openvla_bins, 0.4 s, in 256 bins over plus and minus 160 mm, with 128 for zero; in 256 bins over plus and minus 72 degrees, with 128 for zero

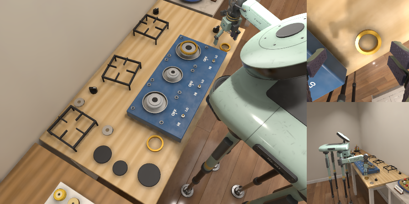R 387 -338 1246, 0 50 86, 91 -35 21, 104. Base. Camera 983, 0 -50 -87

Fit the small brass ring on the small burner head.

143 132 147 128 128 128 222 128 128 128
